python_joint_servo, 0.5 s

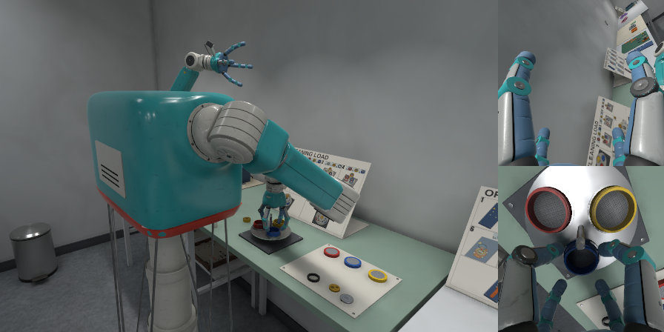R joints 50 23 -64 101 -125 96 -23, 366 -63 70, 0 1 -100, 20 -98 -1, 58, tips 0 -36 123, 35 0 123, 0 36 123, -35 0 123. L joints 53 57 3 113 -71 60 -94, 432 189 614, 37 -93 -7, -93 -37 5, 126, tips 0 73 123, 73 0 123, 0 -73 123, -73 0 123. Torso joints 577. Base. Camera -322 -720 532, 64 73 -26, 75 -66 0
right.servo_j([0.877, 0.404, -1.111, 1.766, -2.174, 1.674, -0.401])
right.gripper.move(0.058)
right.move_thumb(0.000, -0.036, 0.123)
right.move_index(0.035, 0.000, 0.123)
right.move_middle(0.000, 0.036, 0.123)
right.move_ring(-0.035, 0.000, 0.123)
left.servo_j([0.918, 0.998, 0.046, 1.974, -1.240, 1.044, -1.636])
left.gripper.move(0.126)
left.move_thumb(0.000, 0.073, 0.123)
left.move_index(0.073, 0.000, 0.123)
left.move_middle(0.000, -0.073, 0.123)
left.move_ring(-0.073, 0.000, 0.123)
torso.move(0.577)
base.move(0.000, 0.000, 0.000)

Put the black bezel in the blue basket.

right.servo_j([0.892, 0.410, -1.098, 1.786, -2.154, 1.695, -0.391])
right.gripper.move(0.060)
right.move_thumb(0.000, -0.038, 0.124)
right.move_index(0.039, 0.000, 0.124)
right.move_middle(0.000, 0.038, 0.124)
right.move_ring(-0.039, 0.000, 0.124)
